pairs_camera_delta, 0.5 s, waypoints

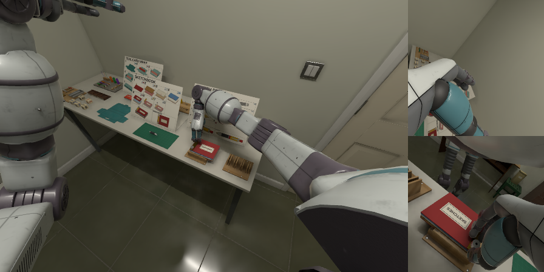R -29 5 924, 1 69 72, -31 69 -66, 21, tips 22 37 153, 34 78 154, 9 79 154. L -276 -356 423, 59 -33 74, 79 41 -45, 119, tips 21 14 152, 30 -130 154, 6 -130 154. Base. Head -22 46. Camera 748, 0 -69 -72

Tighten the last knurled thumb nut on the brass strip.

R: position x=+0 y=+0 z=+0 rotation rx=+0.1 ry=+18.3 rz=+18.8 grip=-19 thumb thumb_x=+2 thumb_y=+17 thumb_z=-4 index index_x=-1 index_y=-9 index_z=-2 middle middle_x=+0 middle_y=-9 middle_z=-3 | L: position x=+0 y=+0 z=+0 | base forward=+0 left=+0 turn_left=+0.0 | head pan=-0.1 tilt=+0.0
